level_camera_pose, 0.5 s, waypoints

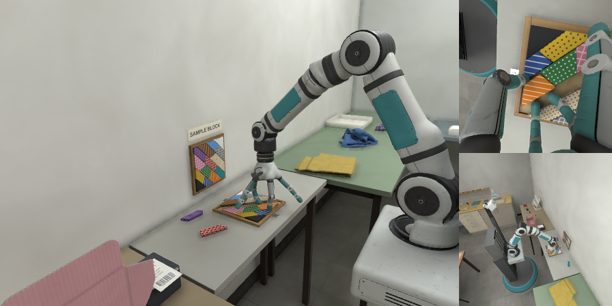R 113 515 962, 2 99 -17, -17 17 97, 47, tips 0 -32 147, 109 -35 133, 18 25 147, -18 25 147, -108 -35 133. Base. Camera 542, -1 32 95, 100 4 0
R528629491502599483483517597047t500500500i500500500m500500500r500500500l500500500 B500500500

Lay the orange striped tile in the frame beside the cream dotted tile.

R528629489502599483483517597047i503499497l496499497
